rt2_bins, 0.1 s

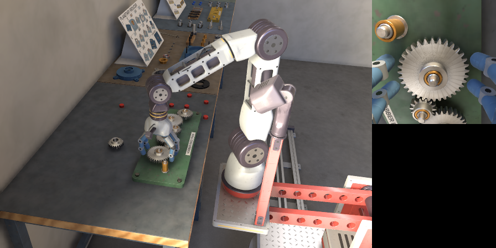R 637 143 46, 0 0 -100, 99 -15 0, 89, tips 19 -54 147, 18 51 147, -18 51 147, -18 -53 146. Base. Camera 403 1109 826, 12 -82 -55, -99 -17 3

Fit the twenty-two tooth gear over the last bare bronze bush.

0 133 127 137 128 128 129 71 128 129 128 128 127 128 128 127 128 128 129 128 128 128 128
